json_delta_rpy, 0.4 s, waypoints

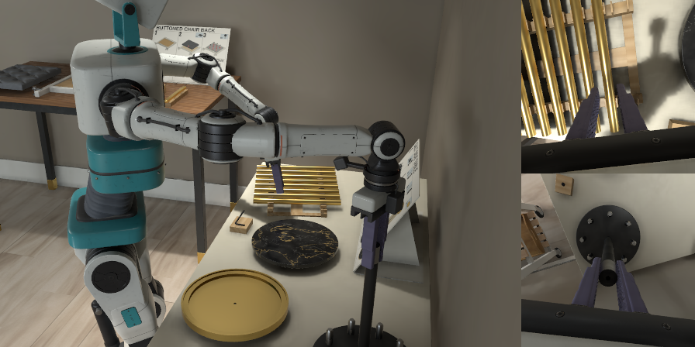R 514 -569 287, 0 0 -100, 81 59 0, 25. L 530 191 83, 20 6 -98, -27 -96 -11, 29. Base. Camera 62 -1467 930, 21 88 -42, 97 -23 0

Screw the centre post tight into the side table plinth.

{"right": {"position": {"x": -0.1, "y": 0.6, "z": 0.4}, "rotation": {"roll": -0.4, "pitch": 0.3, "yaw": -49.2}, "grip": 0.00}, "left": {"position": {"x": -0.5, "y": -0.2, "z": 0.2}}}
